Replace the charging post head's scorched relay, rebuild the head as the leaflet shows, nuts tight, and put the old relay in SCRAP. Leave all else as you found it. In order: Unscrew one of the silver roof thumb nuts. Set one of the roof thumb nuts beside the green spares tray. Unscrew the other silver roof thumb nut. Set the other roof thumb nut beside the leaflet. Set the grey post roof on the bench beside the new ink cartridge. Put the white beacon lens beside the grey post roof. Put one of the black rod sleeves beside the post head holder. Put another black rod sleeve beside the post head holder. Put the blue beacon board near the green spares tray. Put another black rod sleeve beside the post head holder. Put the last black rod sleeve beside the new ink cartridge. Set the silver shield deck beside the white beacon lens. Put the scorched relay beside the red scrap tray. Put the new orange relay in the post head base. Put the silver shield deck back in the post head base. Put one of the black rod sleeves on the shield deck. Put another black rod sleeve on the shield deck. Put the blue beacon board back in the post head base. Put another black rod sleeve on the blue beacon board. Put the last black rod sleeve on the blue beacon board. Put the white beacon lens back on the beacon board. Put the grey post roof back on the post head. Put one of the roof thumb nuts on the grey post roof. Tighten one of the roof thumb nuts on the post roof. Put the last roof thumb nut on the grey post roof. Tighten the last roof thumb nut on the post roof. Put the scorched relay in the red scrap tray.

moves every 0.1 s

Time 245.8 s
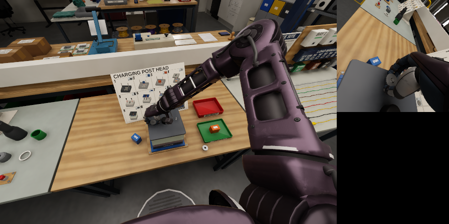C551 R483626331500600500402500518023t512522604i520556605m505558605r492534549l482533544e549533318 E487552

Rt501509498i499495499m500494498
Rl500501499
Rt501505499i500497499m500496499
Rt500501500i500499500m500499500r500500501l500499500
Rt500498500i500501500m500501500
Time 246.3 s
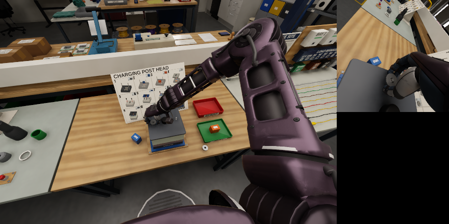C551 R483626331500600500402500518025t513521604i521557605m505559605r492534548l482534544e549533318 E487552

Rt500496500i499503500m500503500
R499500498500505500500t500492500i499508500m500507500r500499501l500500501
R498500497499518499500i499508499m500508499r500499504l500500503
R499499498500529499500i500506500m501504500l501499503
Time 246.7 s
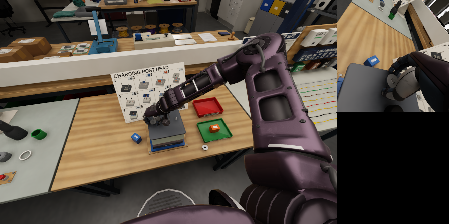C551 R482626331501600499406501534039t513514604i520565605m505566605r492533551l482533545e555539318 E487552

R501499501501536500500l500500504
R499499501501545501500r500500502
R497499502501547501500m500499500l500500502e490526503
R497498510501530500500i500499500r500500502
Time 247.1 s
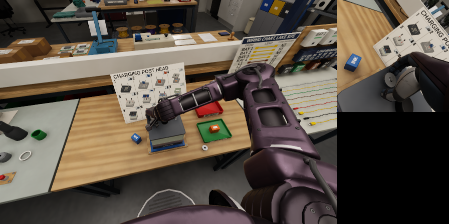C551 R482626332500600500443500582041t513513604i520566605m505566605r492533554l482533549e560556319 E487552

R497499518l500500502
R498500517500501500500
R497499514r499500501
R493499511t501507500
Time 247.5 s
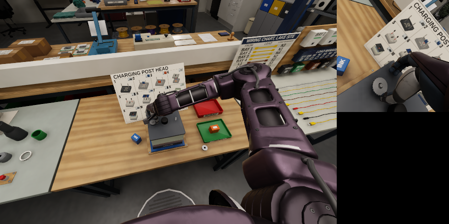C551 R482626339500600500446500584047t511507604i520566605m505566605r492533555l482533550e557557319 E487552

R488499507t501509500
R485499502t504510500
R484499497t507510500
R486500491t510508500
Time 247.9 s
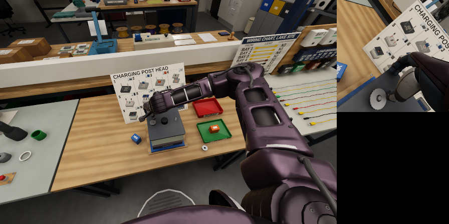C551 R477626341500600500446500584035t506518603i520566605m505566605r491533555l482533550e554557319 E487552

R489500486500500500500t512504501e490498502
R494500484t511498501e494499501
R500500484t508493502
R506500487t503491501
